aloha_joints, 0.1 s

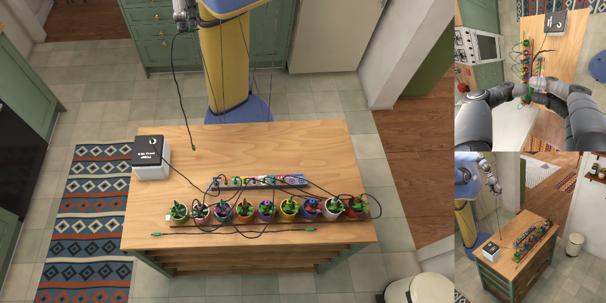R joints 13 137 7 134 -60 22 -4, 536 -490 1531, 38 -18 -91, -77 48 -42, 2, tips 0 -14 159, 15 7 161, -15 13 160. Torso joints 911. Base. Camera 1199 -736 2071, -45 23 -87, 52 85 -4
[0.222, 2.398, 0.120, 2.335, -1.051, 0.380, -0.071, 0.01, 0.000, -0.014, 0.159, 0.015, 0.007, 0.161, -0.015, 0.013, 0.160, 0.911, 0.000, 0.000, 0.000]

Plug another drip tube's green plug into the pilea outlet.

[0.196, 2.389, 0.145, 2.347, -1.085, 0.363, -0.082, 0.00, 0.000, 0.009, 0.142, 0.015, -0.012, 0.148, -0.015, -0.007, 0.148, 0.912, 0.000, 0.000, 0.001]
